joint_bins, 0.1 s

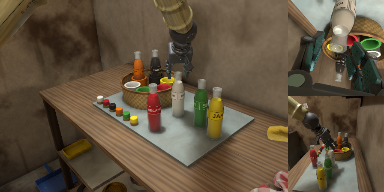R joints 136 17 15 95 12 -20 -61, 895 -155 206, 41 41 -82, -71 71 0, 54. Torso joints 589. Camera 142 -732 581, 62 64 -45, 69 -72 -6

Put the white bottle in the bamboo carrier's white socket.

128 128 128 128 128 128 128 32 128
